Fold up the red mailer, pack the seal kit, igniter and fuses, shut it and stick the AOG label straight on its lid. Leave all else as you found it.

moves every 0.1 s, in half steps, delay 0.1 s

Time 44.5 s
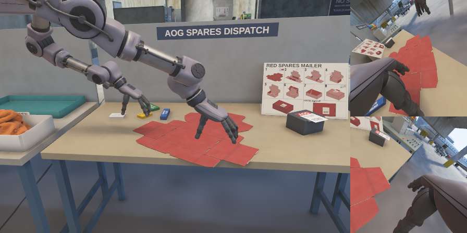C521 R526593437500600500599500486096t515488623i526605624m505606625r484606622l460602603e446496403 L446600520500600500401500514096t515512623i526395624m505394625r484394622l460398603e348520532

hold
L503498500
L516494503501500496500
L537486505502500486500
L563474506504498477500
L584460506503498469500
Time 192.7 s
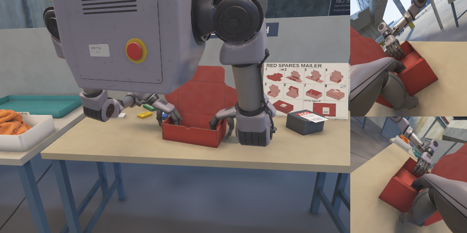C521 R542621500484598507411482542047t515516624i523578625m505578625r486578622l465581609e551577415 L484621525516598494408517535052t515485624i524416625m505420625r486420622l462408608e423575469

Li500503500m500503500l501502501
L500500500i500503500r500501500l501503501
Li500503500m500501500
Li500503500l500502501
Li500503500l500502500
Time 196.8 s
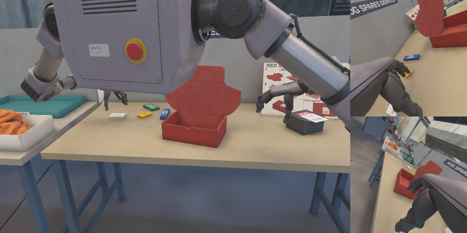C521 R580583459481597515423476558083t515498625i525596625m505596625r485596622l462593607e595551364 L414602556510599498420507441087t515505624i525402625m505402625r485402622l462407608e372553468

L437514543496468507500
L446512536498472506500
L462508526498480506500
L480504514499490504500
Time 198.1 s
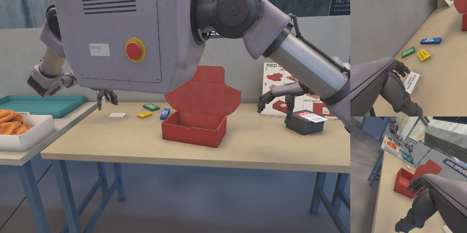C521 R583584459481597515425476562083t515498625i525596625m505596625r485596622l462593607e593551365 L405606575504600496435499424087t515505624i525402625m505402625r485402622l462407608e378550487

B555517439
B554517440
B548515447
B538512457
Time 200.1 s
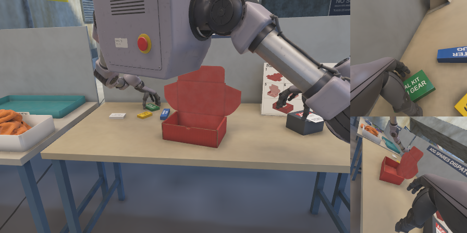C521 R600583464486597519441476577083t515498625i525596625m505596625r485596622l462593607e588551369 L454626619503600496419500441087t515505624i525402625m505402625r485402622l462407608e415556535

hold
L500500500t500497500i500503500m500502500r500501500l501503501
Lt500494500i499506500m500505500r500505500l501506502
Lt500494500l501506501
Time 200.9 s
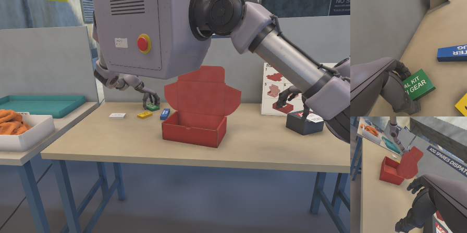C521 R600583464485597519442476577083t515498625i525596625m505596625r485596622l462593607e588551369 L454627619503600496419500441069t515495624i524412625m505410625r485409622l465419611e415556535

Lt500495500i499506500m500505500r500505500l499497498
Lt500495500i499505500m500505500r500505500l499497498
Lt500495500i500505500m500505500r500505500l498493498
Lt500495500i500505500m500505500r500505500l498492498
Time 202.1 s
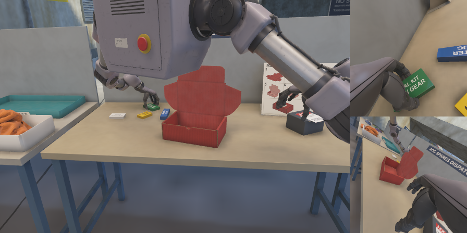C521 R600583464485597519442476577083t515498625i525596625m505596625r485596622l462593607e588551369 L454626619503600496419500441054t515488624i524419625m505419625r486420622l463413610e415556535

L499450492499504502500r500502499
L498434475497510500500
L494448440494518498500
L491478406493526496500
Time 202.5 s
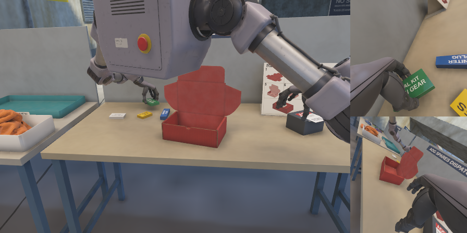C521 R600583464485597519442476577083t515498625i525596625m505596625r485596622l462593607e588551369 L453615616503600495417500445054t515488624i524420626m505419625r486420621l463413610e408554534

L491492384491530498500
L492494383491532498500
L495492385490532497500
L496492384488532498500
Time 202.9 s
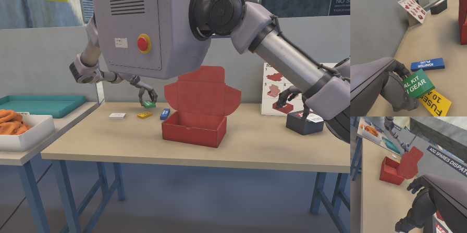C521 R600583464485597519442476577083t515498625i525596625m505596625r485596622l462593607e588551369 L452613589502599489406498466054t515488624i524420626m505419625r486420621l463413610e389548523

L499492384490532499500
L502490386491532498500
L509488387491530498500
L515486387490530499500
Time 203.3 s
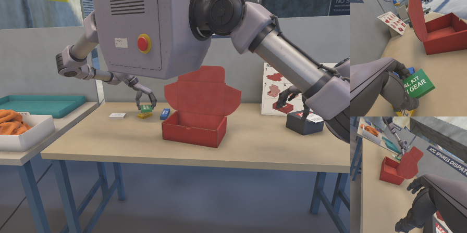C521 R600583464485597519442476577083t515498625i525596625m505596625r485596622l462593607e588551369 L452611568500599483401497486054t515488624i524420626m505419625r486420621l463413610e380541519

L522482388493530499500
L530478394496530499500
L541472396496528499500
L553470403497524497500
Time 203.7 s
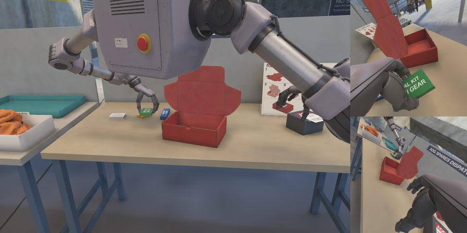C521 R600583464485597519442476577083t515498625i525596625m505596625r485596622l462593607e588551369 L457607545496598480400497507054t515488624i524420626m505419625r486420621l463413610e375533517

L567466412500520497500
L578464427503516497500
L592464441505512497500
L603468453508508496500
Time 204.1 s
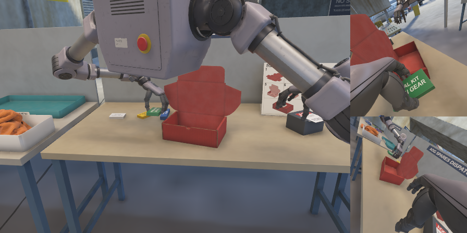C521 R599583464485597519441476577083t515498625i525596625m505596625r485596622l462593607e588551369 L471600528494598482402498521054t515488624i524420626m505419625r486420621l463413610e378543513

L608480466511502496500
L611490471512496495500
L611506474512494495500
L599526476512494495500
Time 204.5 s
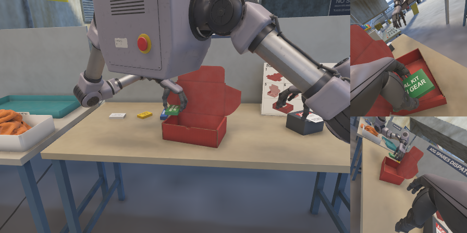C521 R600583464486597519441476577083t515498625i525596625m505596625r485596622l462593607e588551369 L497597520497600491402499521054t515488624i524420626m505419625r486420621l463413610e409575498

L563562485
L524594494
L498604499r500501500
L496594499
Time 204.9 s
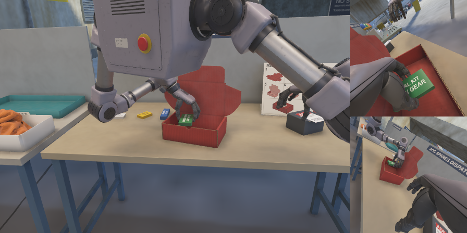C521 R600583464486597519441476577083t515498625i525596625m505596625r485596622l462593607e588551369 L505611519499600494402500519054t515488624i524420626m505419625r486419621l463413610e420582486

L500564500
L500536500
hold
L499504502
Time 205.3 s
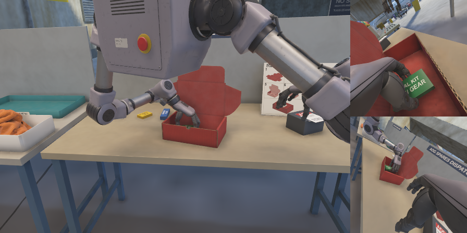C521 R600583464485597519442476577083t515498625i525596625m505596625r485596622l462593607e588551369 L505624518499600494402500519054t515488624i524420626m505419625r486419622l463413610e421582481

hold
hold
L500506500
L500514500t501491499i500505499r500501500
L500512500t500497500i500502500m500501500
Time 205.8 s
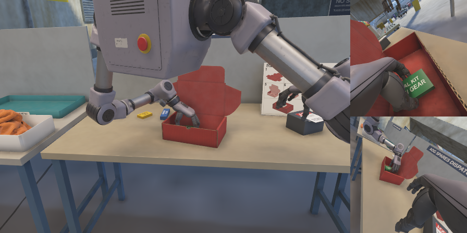C521 R600583464485597519442476577083t515498625i525596625m505596625r485596622l462593607e588551369 L505625519499600495402500519054t515488624i524420626m505419625r486419622l463413610e421582480

L500504500t500501500i500499500m500499500r500499500
hold
Lt500501500i500499500m500499500r500498500l500498500
Li500499500m500498500
Lt500503500i500497500m500497500r500497500l499497499
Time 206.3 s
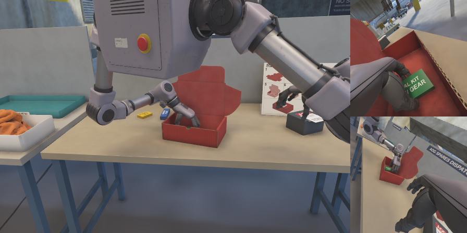C521 R600583464485597519442476577083t515498625i525596625m505596625r485596622l462593607e588551369 L505626519499600495402500519057t514490624i524418626m505418625r486418622l463412609e421582480

Lt500506500i501493500m500493500r499494500l499494498
Li501493500r499493500l499494498
Ll499497499
L500496500m500498500
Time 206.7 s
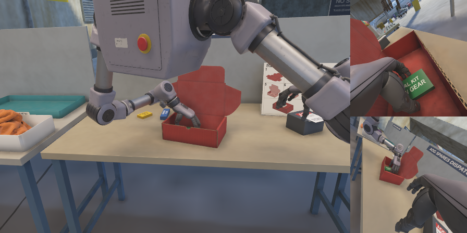C521 R600583464485597519442476577083t515498625i525596625m505596625r485596622l462593607e588551369 L505626519499600495402500519069t514495624i524411626m505411625r485411622l462406607e421582480

L500470500l500501500
L500442500t501498500m500502500r500502500
L499414502t501499500i500499500m500501500l501504501
L497400500t501495500i500501500m500501500r500502500l501506502
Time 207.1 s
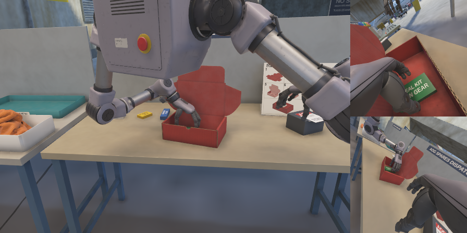C521 R600583464485597519442476577083t515498625i525596625m505596625r485596622l462593607e588551369 L505615519499600495402500519069t515495624i524410626m505412625r485411622l462408607e420582483

L490404499500502500500t500499500i500500499m500501500l501505502
L476418501500504500500i500499500m500500499
L441456508497510500500t500496500i500501500m500502500
L409488520496516499500t500501500i500503500m500501500
